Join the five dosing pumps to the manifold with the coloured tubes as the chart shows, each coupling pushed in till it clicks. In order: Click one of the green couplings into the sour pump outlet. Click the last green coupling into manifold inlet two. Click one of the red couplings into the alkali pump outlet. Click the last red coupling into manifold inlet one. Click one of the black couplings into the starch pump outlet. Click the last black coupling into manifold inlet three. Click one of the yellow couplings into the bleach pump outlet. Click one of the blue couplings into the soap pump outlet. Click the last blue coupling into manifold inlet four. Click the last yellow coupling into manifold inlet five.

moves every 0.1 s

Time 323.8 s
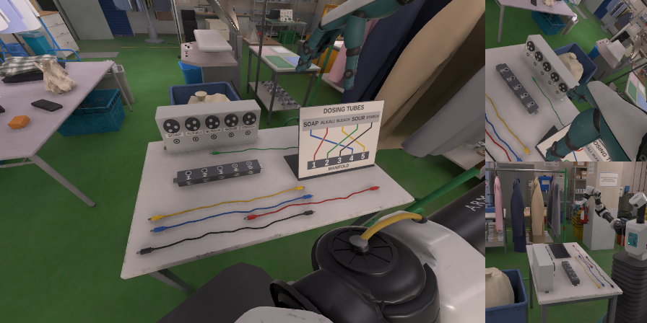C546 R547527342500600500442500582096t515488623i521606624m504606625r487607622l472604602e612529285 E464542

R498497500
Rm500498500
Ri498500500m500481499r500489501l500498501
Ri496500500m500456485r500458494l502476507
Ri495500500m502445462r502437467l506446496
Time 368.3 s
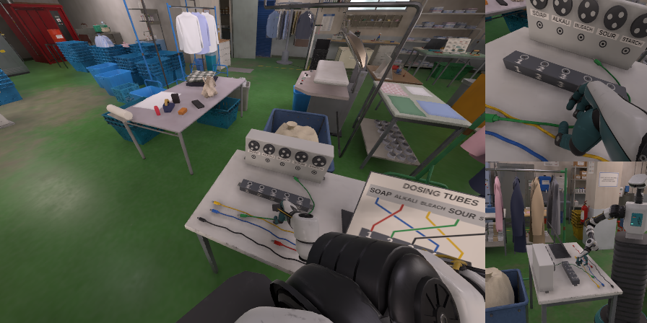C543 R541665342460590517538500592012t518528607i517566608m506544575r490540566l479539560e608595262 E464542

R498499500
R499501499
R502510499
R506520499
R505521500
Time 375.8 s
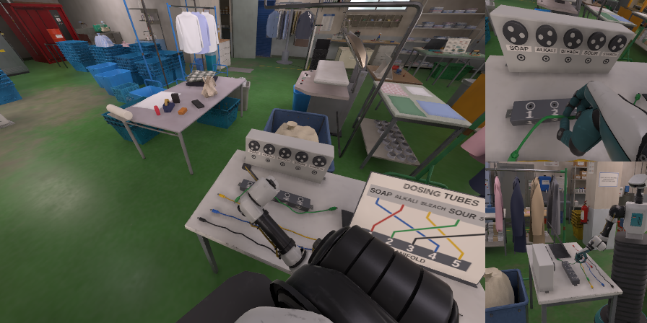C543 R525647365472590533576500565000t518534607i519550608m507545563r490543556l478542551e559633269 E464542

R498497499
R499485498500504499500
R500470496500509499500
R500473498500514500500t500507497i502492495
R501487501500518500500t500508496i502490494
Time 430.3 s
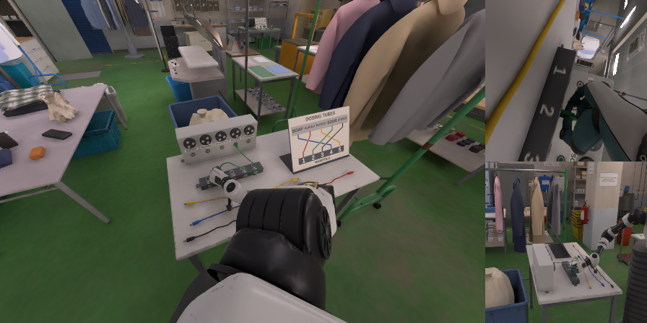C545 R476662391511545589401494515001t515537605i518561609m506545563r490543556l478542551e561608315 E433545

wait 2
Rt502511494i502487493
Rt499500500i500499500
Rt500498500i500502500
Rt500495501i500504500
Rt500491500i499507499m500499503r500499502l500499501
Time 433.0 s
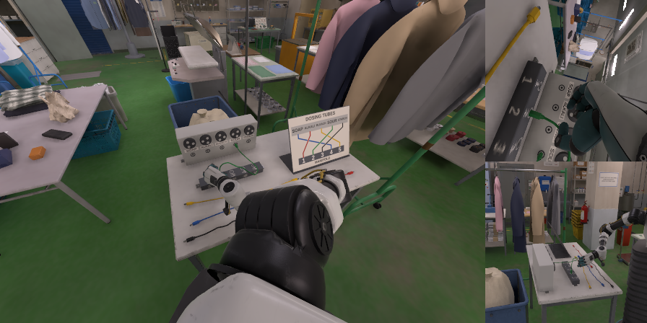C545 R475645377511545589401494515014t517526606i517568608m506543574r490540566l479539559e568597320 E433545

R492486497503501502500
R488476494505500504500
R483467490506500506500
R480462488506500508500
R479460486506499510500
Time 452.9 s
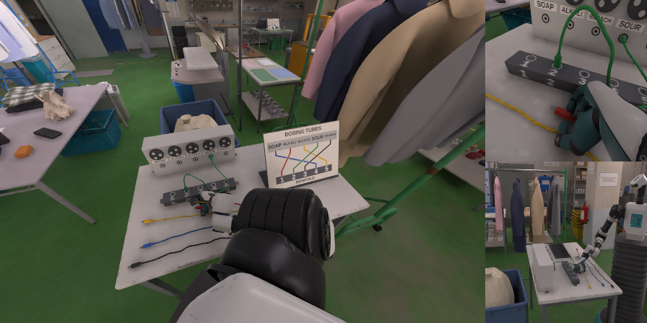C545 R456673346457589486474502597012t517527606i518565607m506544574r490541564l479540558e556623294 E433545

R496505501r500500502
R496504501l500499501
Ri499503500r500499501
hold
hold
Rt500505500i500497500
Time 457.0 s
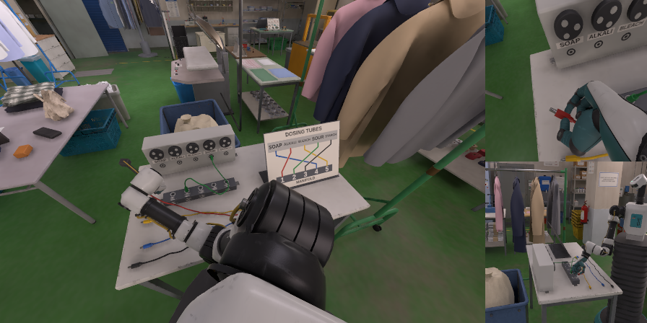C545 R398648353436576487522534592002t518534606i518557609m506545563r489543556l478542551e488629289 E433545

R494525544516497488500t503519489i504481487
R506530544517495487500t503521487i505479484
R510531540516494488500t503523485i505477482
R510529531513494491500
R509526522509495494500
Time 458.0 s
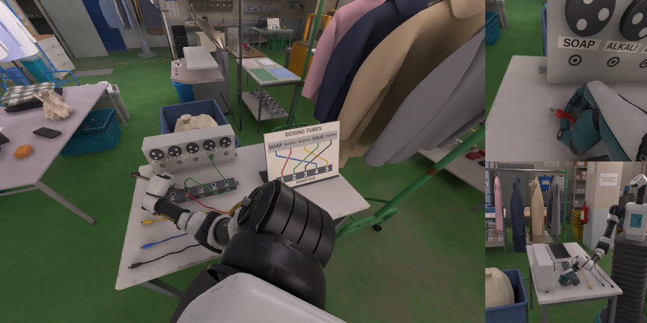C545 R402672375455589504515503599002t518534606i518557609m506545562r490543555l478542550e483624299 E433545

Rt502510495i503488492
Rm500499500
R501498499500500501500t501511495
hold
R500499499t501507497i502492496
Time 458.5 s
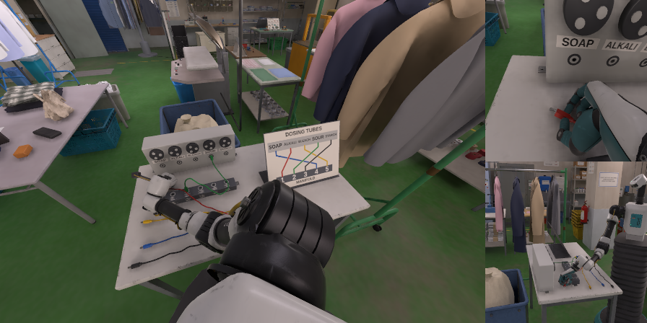C545 R402672375455589504515503599002t518534606i518557609m506545562r490544555l477542550e484625299 E433545

R500502499t500501499i500499499m500501500
R500505499t500498500i499502500
R500505499t500496500i499504499
R500503498t500492500i499509500m500499502r500499501l500499501
R499503499t499490501i499511499m500499505r500499504l500499503
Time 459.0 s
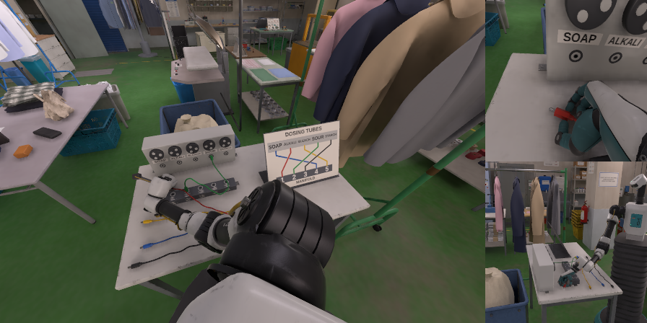C545 R401674375455589504515503599011t518528607i518562608m506545563r490543555l477542551e483624299 E433545

R498502499t499495500i499510500m500499506r500498507l501498506
Rt500501500i499508500m500500506r500499505
Rt499501500m500499508r500498507l502498507
Rt500506498i501495499m500499505r500499504l501499503
Rt500511496i502488497m500499500r500499500l501500500
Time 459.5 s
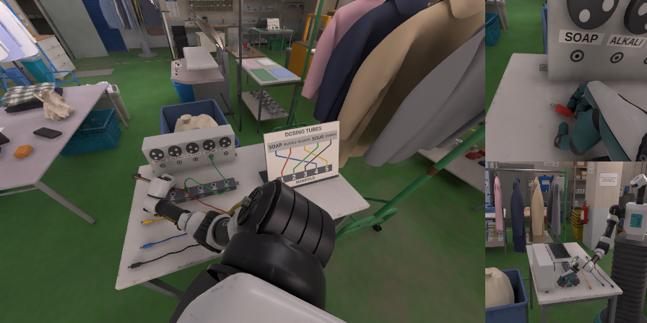C545 R401674375455589504515503599012t517528606i518567606m506543573r490540565l479539559e482624299 E433545

Rt501516493i503482493m500500497r500500497l501500497
Rt501512495i502487495m500500497
Rt501506499i501494499m500500497r500500497l501501498
Rt500502501i500498502m500500497l500500498
Rt500498502i499501503m500500497r500501497l500500498
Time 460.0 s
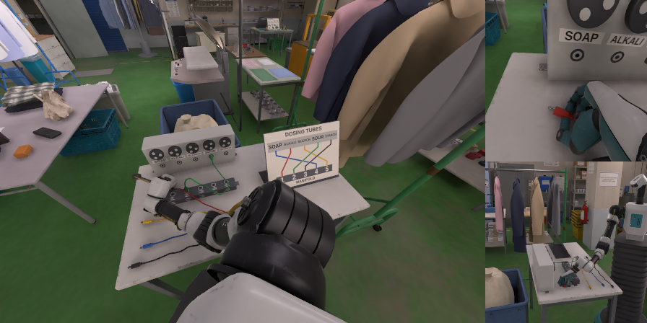C545 R401675375455589504515503599003t518534605i519559605m506543568r490540560l479539555e482624299 E433545

Rt500497502i499502503m500500497r500501497l500500498
R499498499i499501502m500501500r500501500l500501500
R497498500t500499501m500500503r500500503l500501502
R496500500m500500505r500500504l500500504
R497502499m500500504r500500504
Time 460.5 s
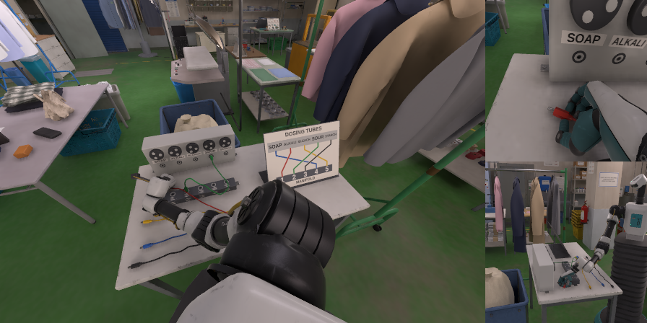C545 R400674376455589504515503599005t518531606i518559607m507543570r490541562l478540556e481623299 E433545

R499503499m500500503l500499503
Rr500499502
Rm500500502
hold
hold
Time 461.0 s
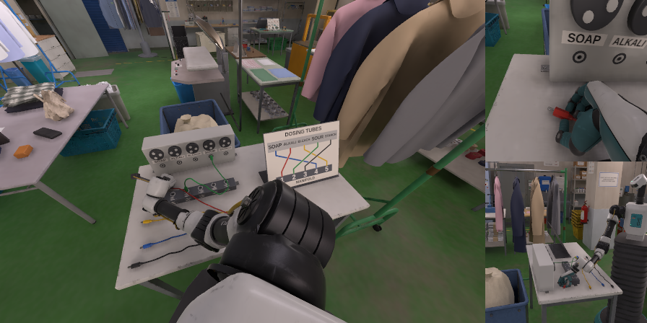C545 R399674376455589504515503599005t518532606i518559607m507543573r490540564l478539558e481623300 E433545

R500499498
R500495498t499499500i499503501r500500501
Rt499496500i499506501m500500501l501500501
R500496499t499494501i499508500r500500502
Rt500495501r500500501
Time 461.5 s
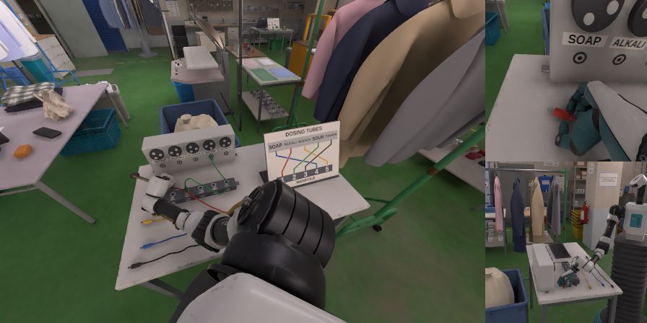C545 R400674375455589504515503599013t517527607i517567608m507543574r490540566l479539559e481623299 E433545

Rt500497500
hold
R500498499
hold
hold
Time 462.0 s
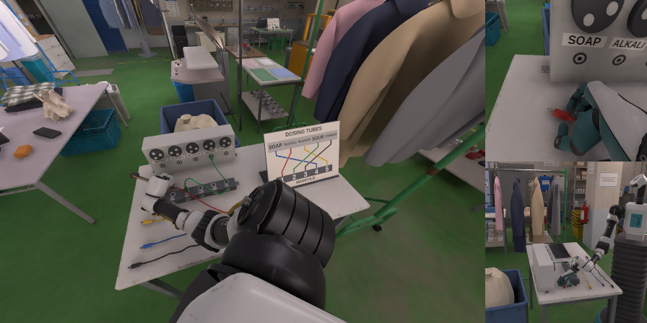C545 R399674375455589504515503599016t517525607i517568608m507543574r490540566l479539559e481623299 E433545

R498498499501502500500
R494498499501503500500
R494500498501503500500
R498503498
R501503499500500500500
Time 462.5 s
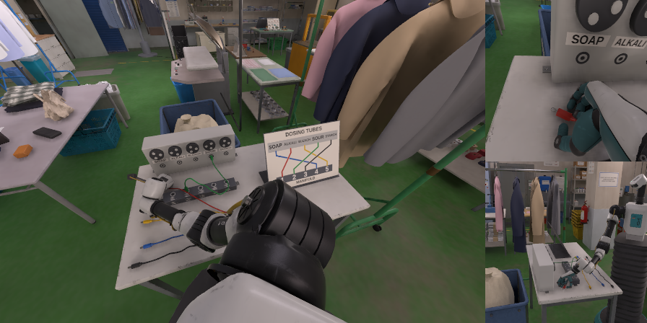C545 R397674376455589507519502598016t517525606i517568607m507543574r490540566l479539559e478622299 E433545

hold
Ri500501501
hold
Rt500504500i500498501
Rt500505500i500496501
hold
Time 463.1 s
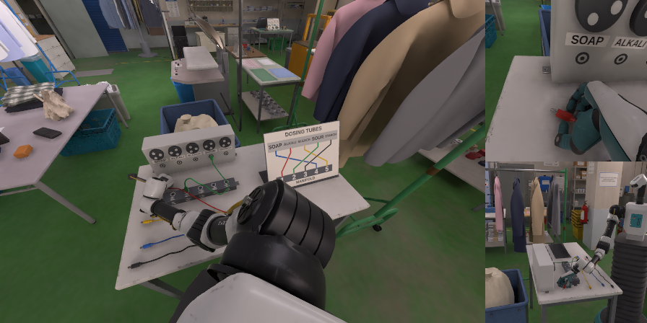C545 R397674376455589507518502598011t517528607i517566608m507543574r490540566l479539559e478622299 E433545

Rt500503500i500495500
Ri500495500
Rt500502500
Rt500497500i501496501
R501501498i501496501
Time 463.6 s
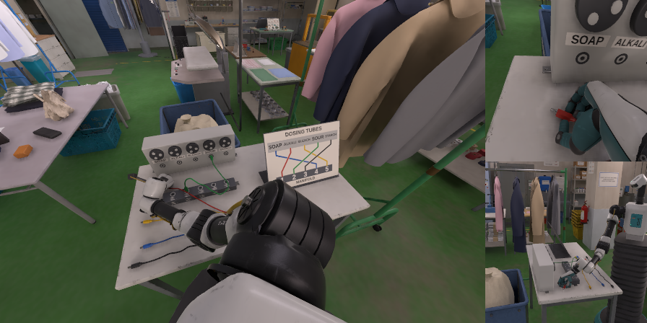C545 R397674376455589507518502598007t518530606i518560608m507543574r490540566l479539559e478622299 E433545

Ri501495500
Ri500495500
Ri500495500
Rt501507498i501494497r500500499
Rt502517493i503487491m500500497r500500497l500500498
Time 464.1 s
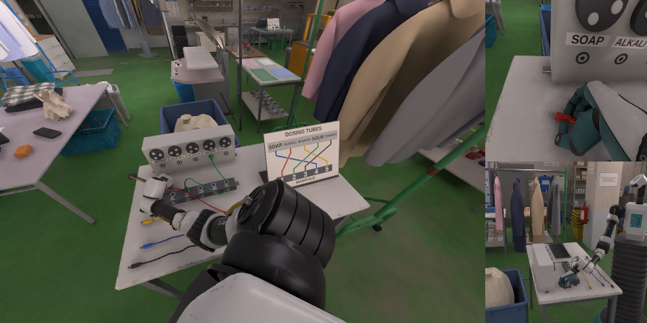C545 R397674376455589506518502598005t518529606i519555607m507543574r490540565l479539559e478622299 E433545

Rt503525487i505481485
Rt502524487i504480486m500500497r500500497l501500497
R501498499t502523486m500500497r500500497
R501493499t502523486i505478485m500500497r500500497l501501497
R501487499t502523485m500500497r500500497
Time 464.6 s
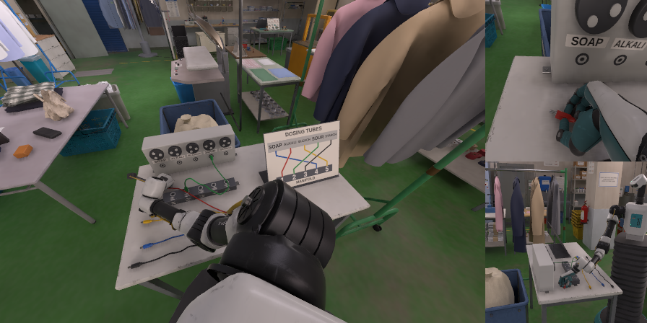C545 R398673375455589506518502598002t518533607i519556609m507543568r490540561l479540555e478622299 E433545

R501481499t502520487i504480486m500500497r500500497l500500498
R501475499t502516490i504483489m500500497r500501497l500500498
R501471499t501511493i503487492m500500497l500500498
R500478499t501510494m500500497r500501498l500501498
R500490499m500501498r499501498
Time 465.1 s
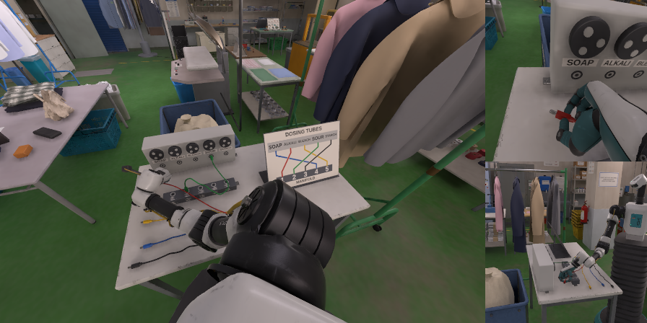C545 R398662376455589506518502598002t518533607i518556609m507544564r491541557l479540552e479622299 E433545

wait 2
Rm500501499r500502499l500501499
hold
R502497498
R502497498
hold
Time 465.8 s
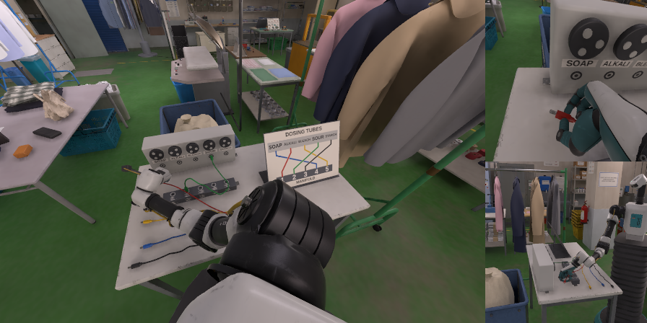C545 R398662375455589506518502598003t518533607i518556609m507545562r490543555l478542550e480623299 E433545

hold
R501507499500500498500
R501517499500500496500
R500522498499500495500
R500520498499500496500
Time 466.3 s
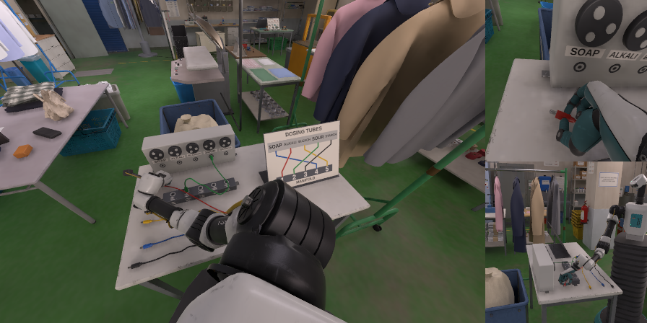C545 R398670375460592505518502598003t518533607i518556609m507545562r490543555l478542550e478621299 E433545

R500515499
R500510499
R501506499
R501503499
R501503499500500499500t500513492i503485491
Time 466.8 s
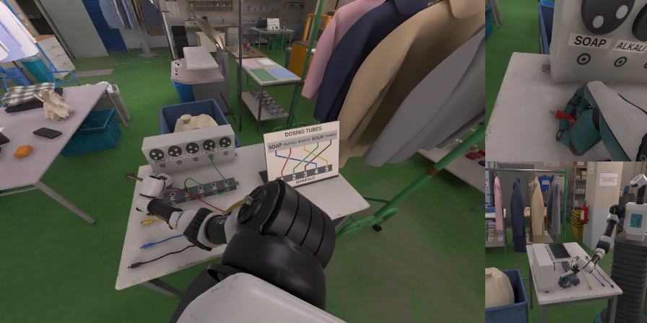C545 R398674376461592505518502598003t518533607i518556608m507545562r490543555l478542550e476620300 E433545

Rt501516491i504483490
Rt501518489i504482488
Rt501520488i504480486
Rt502522486i505478484
Rt502523485i505477483
R501501498
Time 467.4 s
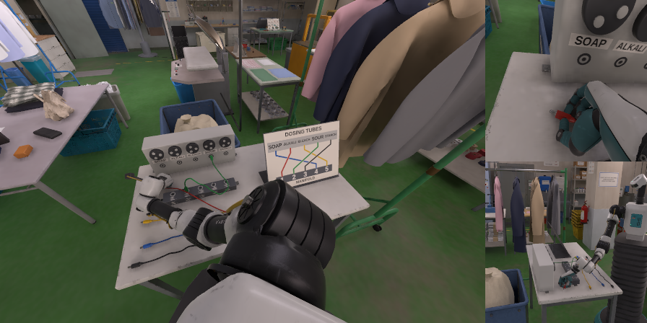C545 R398674376461592505518502598003t518533607i519556608m507545562r490543555l478542550e476620300 E433545

R501491498
R502479499
R508470501497508502500t502521486i505478484
R516470502493517505500t501517489i504482487l500501500
R521476503490522506500t500512492i503486491m500500499r499501499l500501499
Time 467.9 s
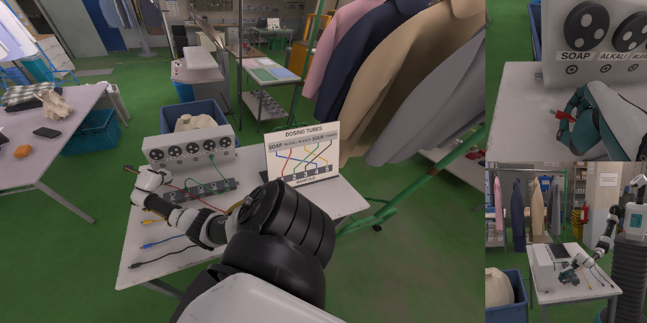C545 R401664376459591506530508595002t518533607i518556609m507545562r490543555l478542550e478621300 E433545

R523482504490524506500t500514491i503484489
R523487504490525506500t501516490i504482488m499500500l500499500
R524490504491525505500t501518488i504480486m500500501r500500501l500499501
R525492503491525505500t502521486i504479484
R525493502492525505500t502523484i505477481
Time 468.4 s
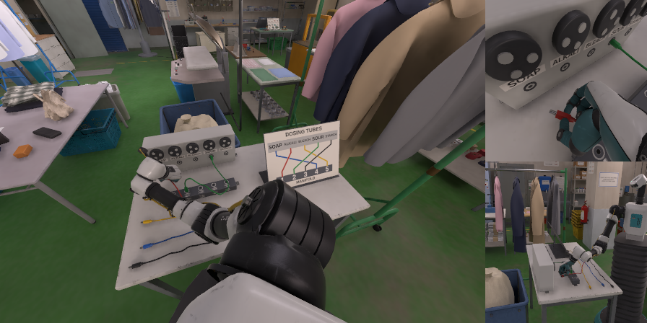C545 R413658379452587510566528570002t518533607i519556609m507545562r490543555l477542551e481621304 E433545

R525494500493525505500i505477482
R526496500494526505500
R525499499495526504500
R522502500497524503500t502521486i505478483
R513501506498516502500t501516489i504481487m500500499r500500499l501501499
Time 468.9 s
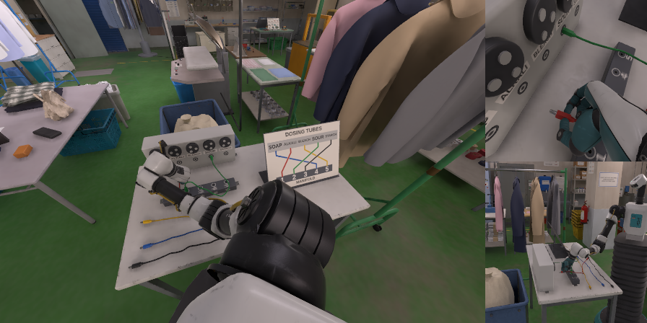C545 R425657379452585523585539534002t518534607i519556609m507545562r490543556l477542551e486622307 E433545

R503499511499508501500t501512492i503485490
R499498508t500510494i502487492
R499498503
Rm500500501l500500501
R501498499
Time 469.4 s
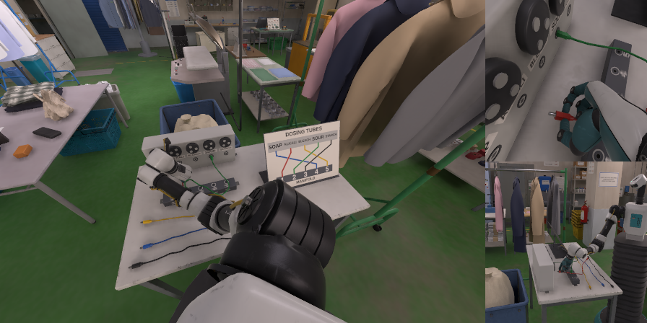C545 R427658383454584527588541524002t517533608i523556609m507545562r490543555l478543550e485620310 E433545

hold
hold
Rt502511493i498488492r500500501
hold
hold
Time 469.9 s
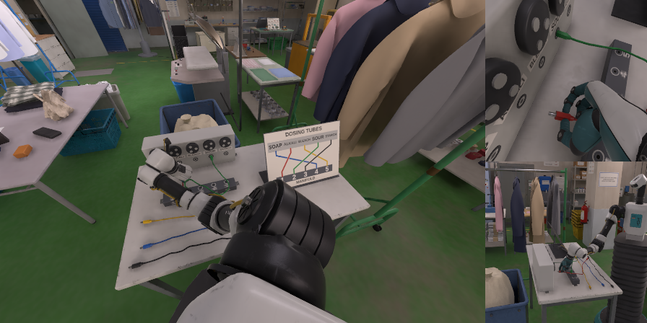C545 R427658383454584527588541524002t517533607i522556609m507545562r490543556l478542551e485620310 E433545

hold
Rt503511493l501499500
hold
hold
hold
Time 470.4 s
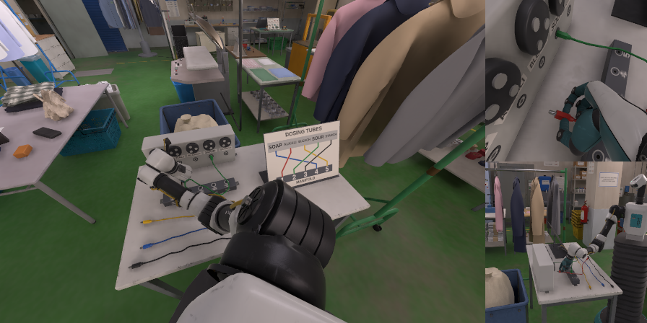C545 R427658383454584527588541524003t518533607i521556609m507545562r490543556l478542551e485620310 E433545

hold
hold
R498497503497501499500
R497497508495503498500
R496496511494504498500t503512493i500486491
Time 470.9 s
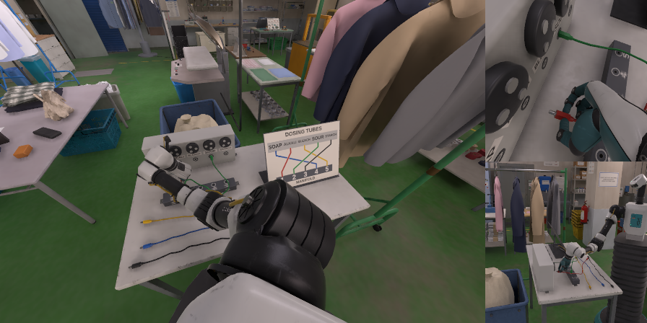C545 R426658386456586524589540519003t518533607i521556609m507545562r490543556l478542551e482617312 E433545

R496497510494503498500t503511494i500487492
R496496512496502499500
R496497515i502488492
R496497515
R496497513
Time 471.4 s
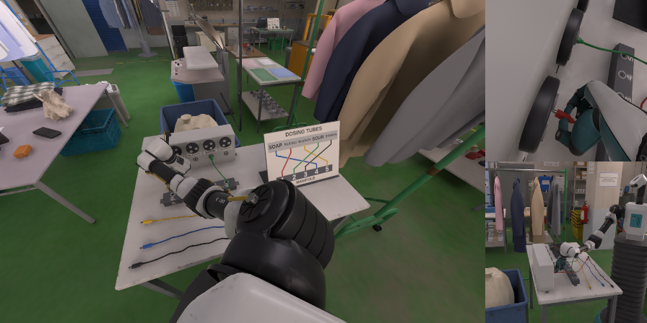C545 R424658393458588521590540515003t520533607i518556609m507545562r490543556l478542551e474608318 E433545

R497497510
R498497507
R499497504
R498495504t501512494i503487492
Rt501514492i503485490
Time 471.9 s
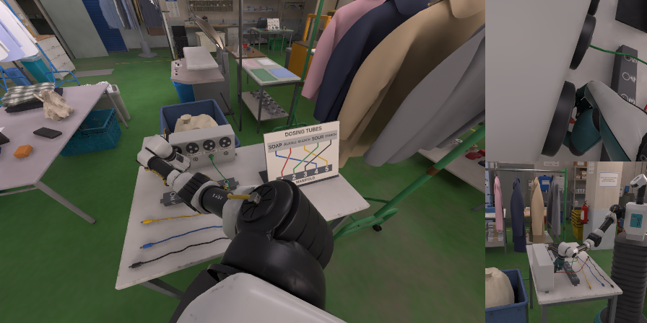C545 R422657396458588520591540515002t519533607i518556609m507545562r490543556l478542551e471604320 E433545

Rt502516491i504482488
Rt503518489i505480485
Rt503520487i505478483
Rt503522486i506477482
R499496501
R500496499i506477481
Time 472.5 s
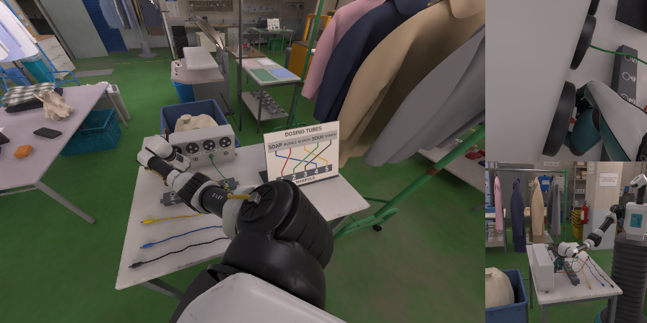C545 R422657396458588521591540515002t519534607i518556609m507545562r490543556l478542551e471604320 E433545

R499498499
R499500499
R498498499
R498496499
R498495500
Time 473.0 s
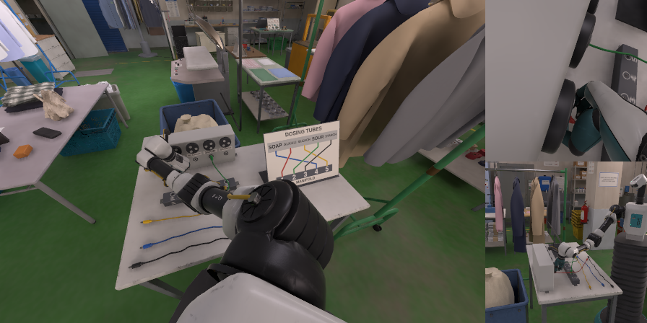C545 R422657396458588521591540515002t519534607i518556609m507545562r490543556l478542551e471604320 E433545

R499495500
R501494500
R503496500
R505498500t502518489i505480485r500500499
R505498500t501514492i504483488m500500499l500501499
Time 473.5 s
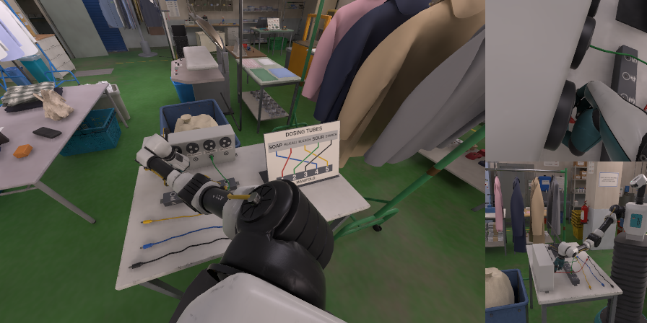C545 R422657396457588521590540515002t519534607i518556609m507545562r490543556l478542551e472604320 E433545

R505499501t501515491i504482487
R504501501t502518489i505480485
R502501501t502520487i505478483m500500501l500500501
R501501500t503523485i506477481
R500501500
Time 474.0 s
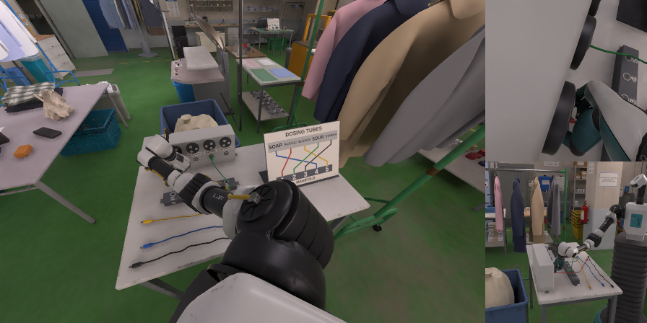C545 R423657396457588521590540516002t518533607i518556609m507545562r490543555l477542551e472604320 E433545

R499500500
R500498500
R502497500
R503497499
hold
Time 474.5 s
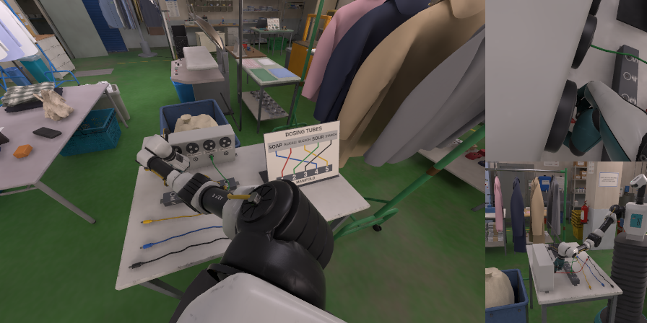C545 R422657396457588521590540516002t518533607i518556609m507545563r490543555l477542551e471604320 E433545

hold
R500496502499502500500
R498495503499503500500
R496494504499503500500
R496494505499503500500
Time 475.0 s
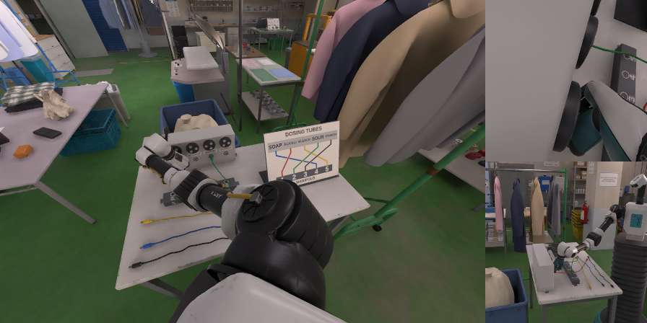C545 R421657397459589520591540512002t518534607i518556609m507545563r490543555l477542551e468600321 E433545

R496494506
R495494506500502500500
R496494506
hold
hold
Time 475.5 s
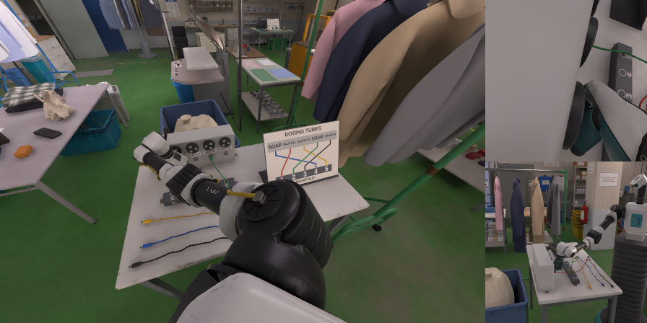C545 R420656398460589520592539508002t518534607i518557609m507545563r490543555l477542551e465596323 E433545

R499495502502499501500
R501496497502498502500
R503497492502497501500
R505497487501497501500
R506498485501498501500t502521486i505478483
